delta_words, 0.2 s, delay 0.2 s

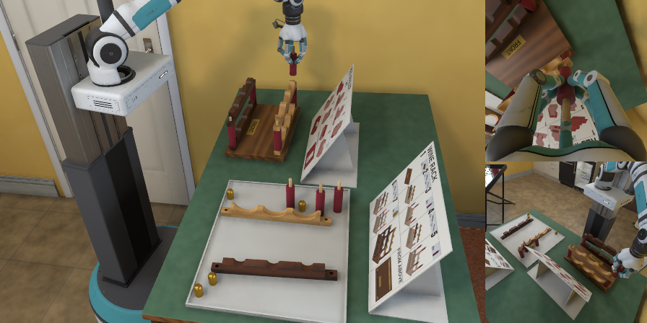R 149 786 1723, 0 100 -1, 97 0 -25, 21, tips 0 -18 145, 17 -6 145, 10 15 146, -12 15 146, -18 -6 145. Base. Camera 1043, -4 60 80, 100 7 0

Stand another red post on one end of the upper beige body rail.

R left 2 down 17 tipright 1 open 2t500528479i463516465m475467465r524464464l539512465 B500500500
